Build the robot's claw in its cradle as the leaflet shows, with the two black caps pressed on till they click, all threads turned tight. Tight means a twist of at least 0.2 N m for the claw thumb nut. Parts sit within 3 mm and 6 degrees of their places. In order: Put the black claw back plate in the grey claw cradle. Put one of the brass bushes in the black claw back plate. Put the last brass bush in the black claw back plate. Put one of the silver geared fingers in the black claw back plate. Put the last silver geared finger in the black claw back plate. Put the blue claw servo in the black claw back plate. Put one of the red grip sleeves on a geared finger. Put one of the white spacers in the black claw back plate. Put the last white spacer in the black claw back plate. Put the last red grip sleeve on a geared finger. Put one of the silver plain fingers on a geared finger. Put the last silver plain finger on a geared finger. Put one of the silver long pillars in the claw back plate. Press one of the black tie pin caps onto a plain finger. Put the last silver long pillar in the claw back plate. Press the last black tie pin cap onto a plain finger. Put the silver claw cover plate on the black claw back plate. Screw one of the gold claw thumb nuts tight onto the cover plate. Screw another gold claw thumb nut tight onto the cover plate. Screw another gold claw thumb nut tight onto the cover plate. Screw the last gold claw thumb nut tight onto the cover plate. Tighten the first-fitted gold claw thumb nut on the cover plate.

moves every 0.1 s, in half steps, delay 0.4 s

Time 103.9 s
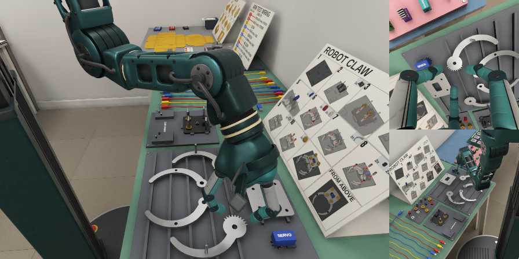C536 R514594314500600500432500574053t500465652i530517652m470517652e449538365

R500518500
hold
hold
R499502502
R499506502
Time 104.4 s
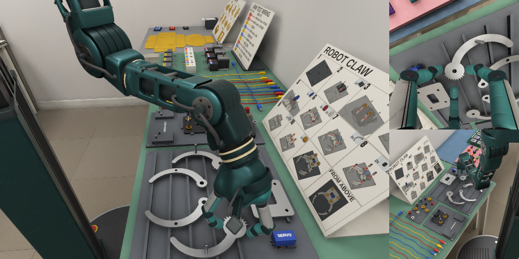C536 R514606314500600500432499574053t500465652i530517652m470517652e449538365

R499510502
R500512500
R500512500
R501508498
R503504500
R503502500
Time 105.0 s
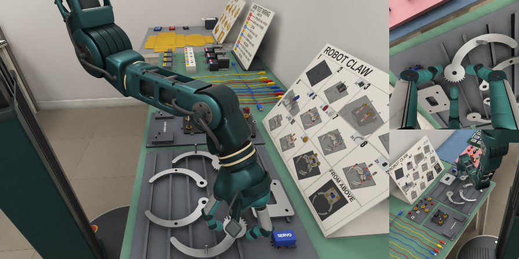C536 R514608314500600500432500574053t500465652i530517652m470517652e450538365

R502502501
R502504501
R502506501
R500506500
hold
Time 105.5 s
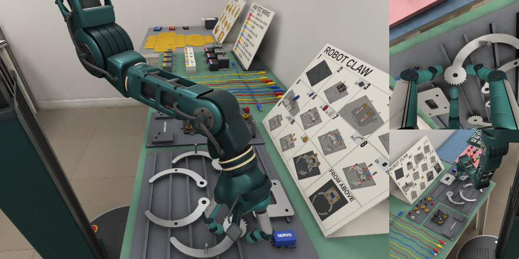C536 R514610314500600500432500574053t500465652i530517652m470517652e450537364

hold
Rt500502500i499499500m501499500
Rt500505500i496498500m504498500
hold
Rt500505500i496498500m504498500
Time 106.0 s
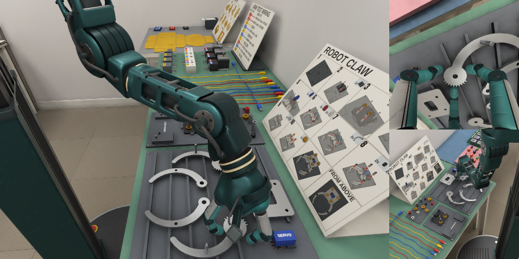C536 R514611314500600500432500574053t500465652i530517652m470517652e451537364

Rt500501500i499499500m501500500
Rt500504498i495497498m505497498
Rt500507497i490494496m509495496
Rt500509497i489493496m511494496
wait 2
R499482504
R498462510
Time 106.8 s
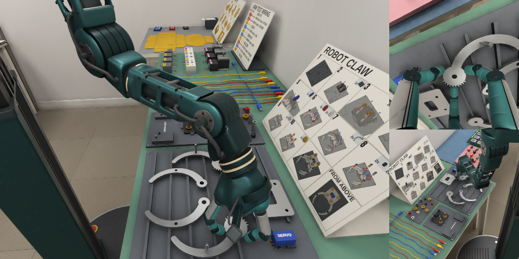C536 R514611314500600500432500574045t500470652i527516652m473515652e451537364

R491444530
R484436554
R477446577
R471464592
R470482599
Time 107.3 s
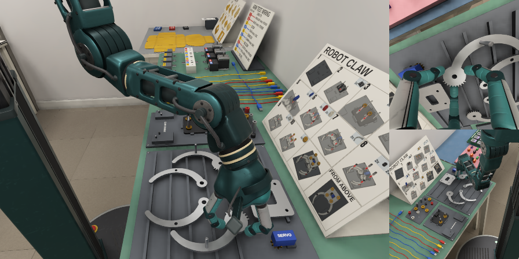C536 R514606315500600500432500574044t500470652i527516652m474515651e449538365

R470494601
R470500601
R470500601
R472500602
R473502601
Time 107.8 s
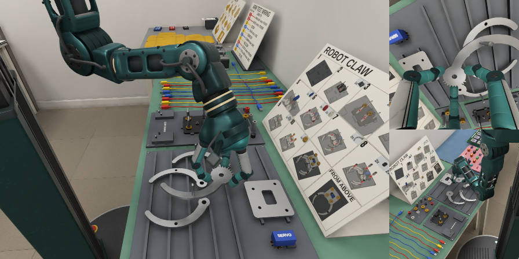C536 R508595337500600500432500574044t500470652i527516652m474515651e437541376

R471502600
R471500600
R471500600
R472500602
R471502600
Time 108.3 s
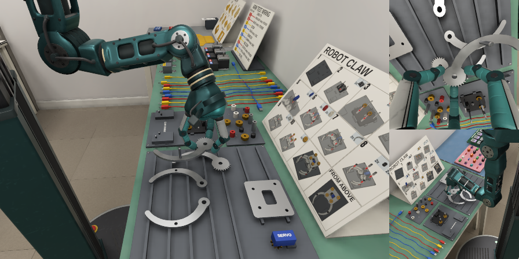C536 R500596364500600499432501574044t500470652i527516652m474515651e423541379

R472502598
R476502586
R482504568
R490510539
R496514517
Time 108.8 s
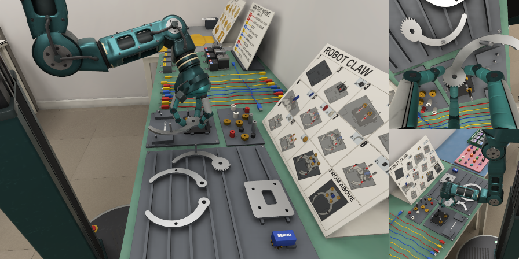C536 R493596390501600499432501574044t500470652i527516652m474515651e421541375

hold
hold
R500500500
hold
hold
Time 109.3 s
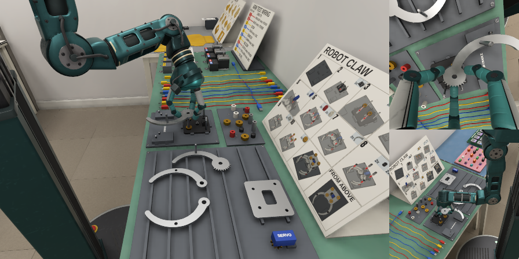C536 R489598402500600500432500574044t500470652i527516652m474515651e425541375

R499504502497498500500
R500510503494494501500
R502512501496496502500
R500512500
R500512500
R500512500
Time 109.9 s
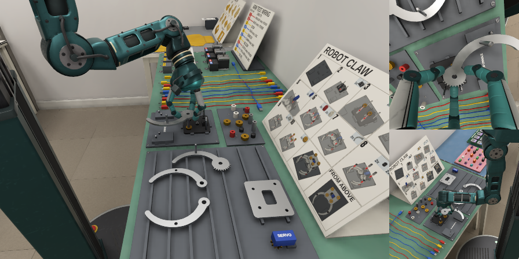C536 R489599403500600499432501573044t500470652i527516652m474515651e425541375

R500510500
R498506499
R498506499
R500508500
R500512500
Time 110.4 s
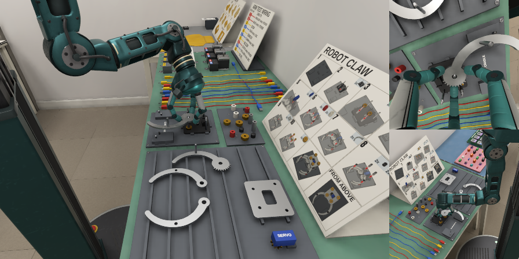C536 R489602403499600498431501572044t500470652i527516652m474515651e426541376

R500514500
R500516500
R500516500
R500514500
R500510500
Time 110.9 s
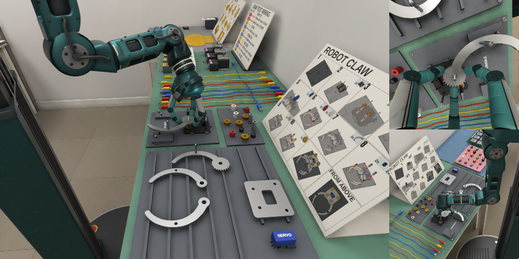C536 R489604403499600498431501572044t500470652i527516652m474515651e426541376

R500508500i490493496m509495497
R500508500
R500508500
R500508500
hold
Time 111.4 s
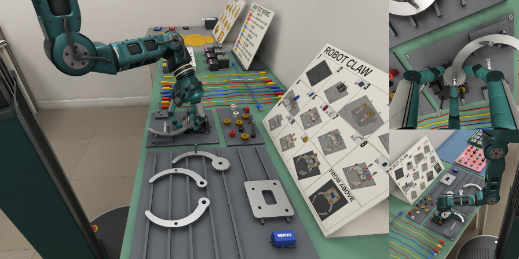C536 R489608403499600498431501572044t500470652i527516652m474515651e426541376

Ri490493496
Ri490493496
Ri490493496
Rt500506498i492494497m507497498
Rt500502499i497498499m502499499
Rt500499500i501500500m499500500
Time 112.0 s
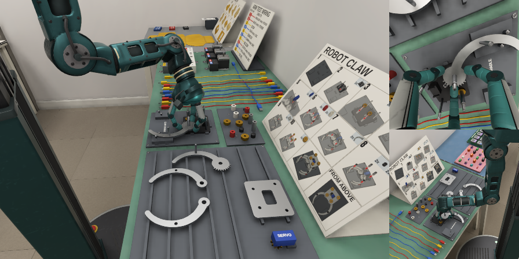C536 R489610403499600498431501572044t500470652i527516652m474515651e427541376

Rt500499500i501501500m499501500
Rt500498500i502501500m498501500
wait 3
R500484500
R502466497m499501501
R509450487500498500500t500499500
R515446472500496500500
R526458450500494500500t500499500m499500500
R535478429500492500500t500499500
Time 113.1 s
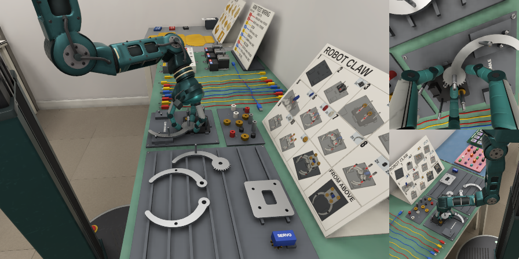C536 R489609403499600498431501572050t500467652i530517652m472516651e426541376

R543492418501490498500
R547498413501490498500
R545500412501488498500
R545502412500488497500
R546506415500490497500m499500500
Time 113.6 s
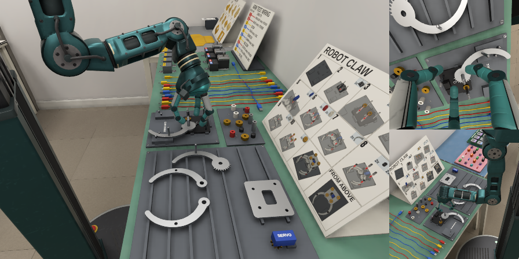C536 R494598393499600498428500569052t500466652i530517652m471517652e424541376

R543514418498490499500
R534530434498492499500
R525540451500494497500
R514538473
R504528491
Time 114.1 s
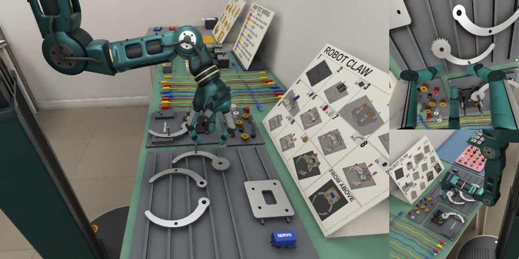C536 R506598370499600500421500562052t500465652i530517652m470517652e426541379

R500514500
R500506503500500500500
hold
R500500500
hold
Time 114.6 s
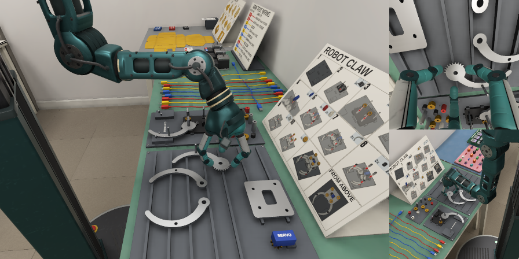C536 R511606359500600500419500558053t500465652i530517652m470517652e432541378

R500504500
R500510500
R500512500
R500510500
R504506501
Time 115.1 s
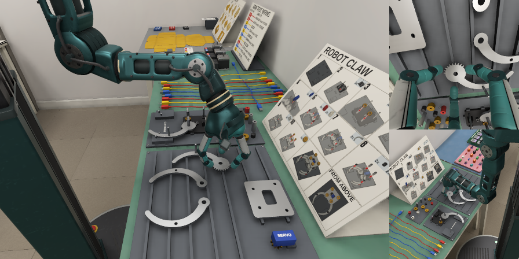C536 R512607359500600500418500558053t500465652i530517652m470517652e432541378

R509502501
R509502501
R504504501
R503504500
R500506500
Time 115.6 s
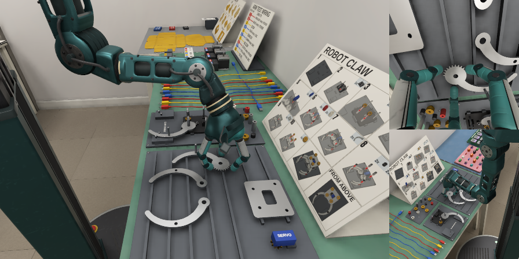C536 R512609359500600500419500558053t500465652i530517652m470517652e433541378

hold
hold
R500500500
Rt500504500i496498500m503498500
hold
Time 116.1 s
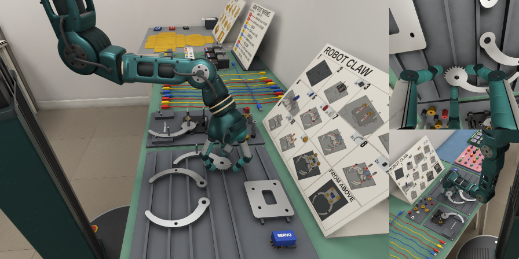C536 R513610359500600500419500558053t500465652i530517652m470517652e434541378

Rt500504500
Rt500504500i501500500m499501500
Rt500504500
Rt500501500i497498500m502499500
Rt500503499i491495498m507496499
Rt500506498i487493496m512493497
Rt500507497i488493495
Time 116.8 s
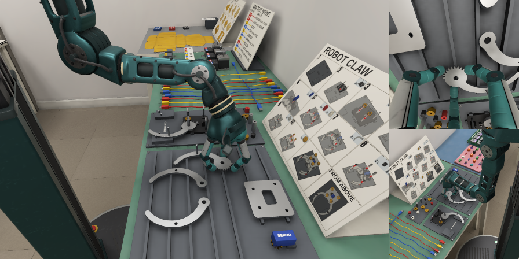C536 R513611359500600500419500558047t500470652i528516652m471517652e434541378

Rm511494496
Ri489494496
hold
Rm512494496
R500492500i490495496
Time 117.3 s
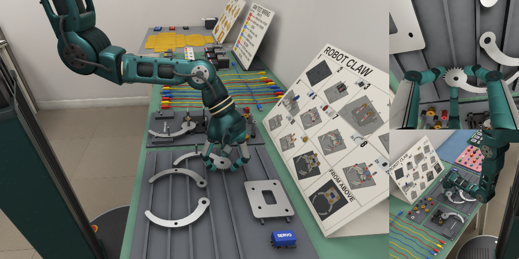C536 R513611359500600500419500558044t500472652i526515652m472516652e434541378

R499476502
R494456515
R485440536
R475438556
R468446573
R463464584
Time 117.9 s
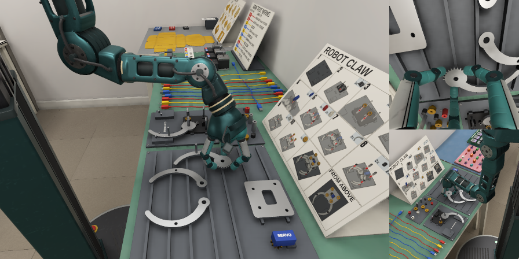C536 R513609359500600500419500558044t500472651i526515652m471516652e434541378

R461484587
R461498587
R462502588
R462502588
R462502588i489495496m512494495
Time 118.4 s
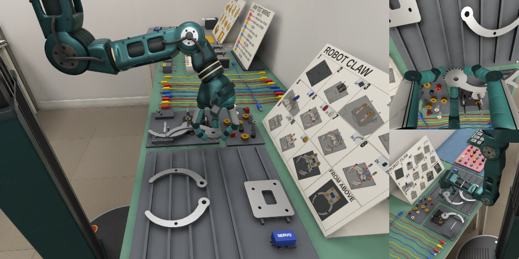C536 R506595374501600500418501558044t500472651i526515652m471516652e426541378

R462502588i489495496m513494495
R463500587i489495497m512494496
R468504573i489495496m512494496
R475508556i489495496m512494496
R486512534i489495496m512494496
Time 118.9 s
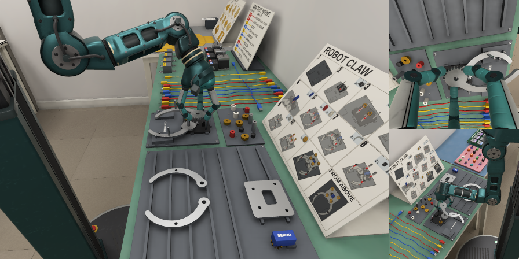C536 R496595397501600499419501558044t500472651i526515652m471516652e424541375

R494516515t500505499i489495496m512494496
R499514504i489495496m512494496
Ri489496496m513494495
Ri489496496m513494496
Ri489496496m513494496
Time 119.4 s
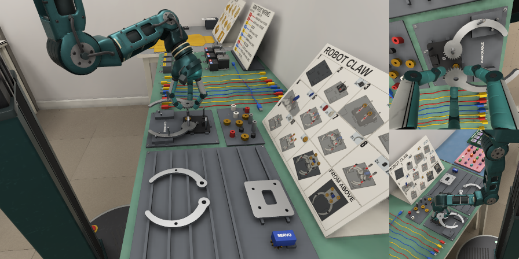C536 R489596414501600499419501558044t500472651i526515652m472516652e428541377

Ri489496496m512495496
R500500497502506501500i489496496m513495496
R499500494500514503500i489496496m513495496
R501504496500516503500i489496497m513495496
R501510498i489496497m513495496
R500512500500504500500i489496496m513495496
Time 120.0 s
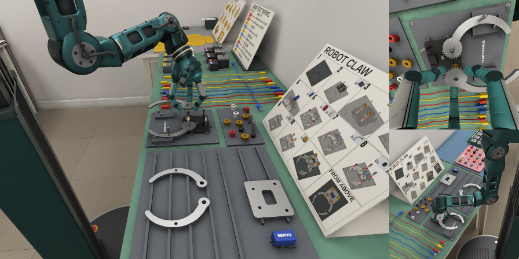C536 R489598415500600500419500558044t500472652i526515652m472516652e429541377

R500514500i489496496m513495496
R500512500i489496496m513495496
R500510500i489496496m513495496
R500506500i489496496m513495496
R500506500i489496496m513495496
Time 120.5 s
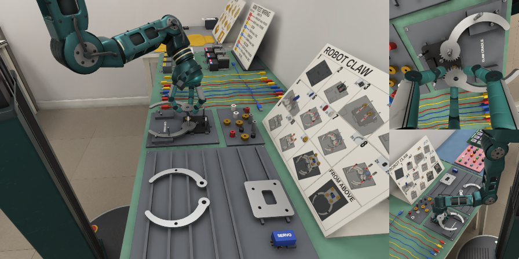C536 R489600414499600500424499565044t500472652i526515652m472516652e429541378

R500510500i489496496m513495496
R500514500i489496496m513495496
R500516500i489496496m513495496
R500516500i489496496m513495496
R500514500i489496496m513495496
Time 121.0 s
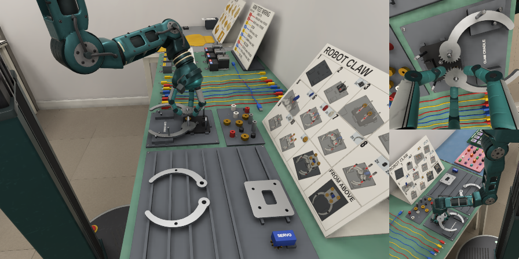C536 R489602414499600500424499565044t500472652i526515652m472516652e429541378

R500512500i489496496m513495496
R500510500i489496496m513495496
R500508500i489497496m513495496
R500508500i489497496m513495496
R500508500i489497497m513495496
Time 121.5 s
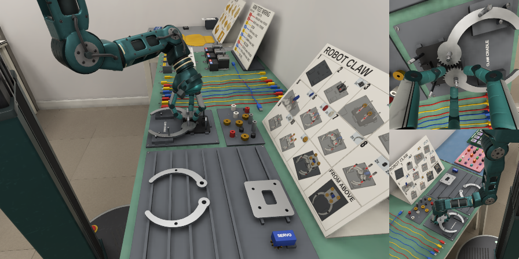C536 R489607414499600500424499565044t500472652i526515652m472516652e430541379

R500506500i489497497m513495496
Rt500505498i489497496m513495495
Ri488496496m513495495
Ri488496496m513495495
Ri488497496m513495496
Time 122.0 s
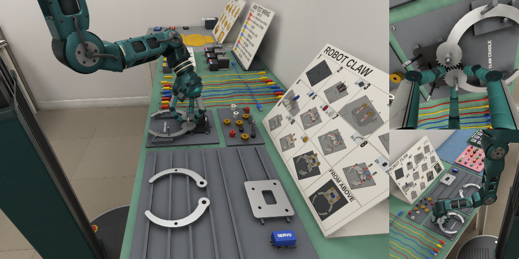C536 R489609414499600500424499565044t500472652i526515652m472516652e430541379

Rt500502499i494498498m507498498
Rt500500501i499500500m500500501
Rt500499500i501500500m499500500
Rt500498500i501501500m499501500
Rt500497500i502501500
Rm499501500
hold
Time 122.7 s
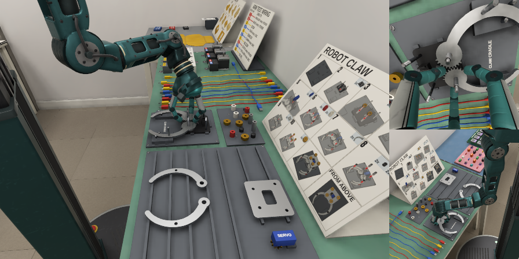C536 R489609414499600500424499565045t500472652i527516652m470517652e430541379

Rt500497501
Rt500496501m501499500
Rm503499500
hold
Rt500495501
hold
R501492498t500496501i496498500m499500500
R501476498t500497501
R501458498i496498500
R501442498t500499500i496498500
R506442485i496498500
R514458466500502500500t500512496i485491493m516490494
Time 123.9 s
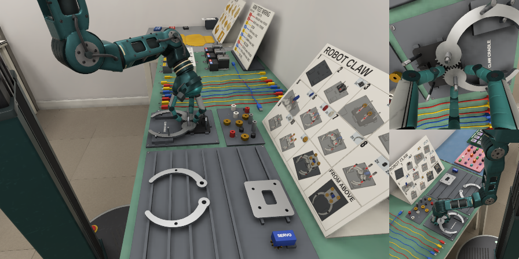C536 R489608414499600500424499565048t500469652i527516652m470517652e430541379

R524476441500504500500t500501500i498499500m502499500
R533490423500506500500t500502501m502499501
R538498412498506499500t500500502m500500502
R540500408498508499500
R540500406498508499500i499499500m502499500
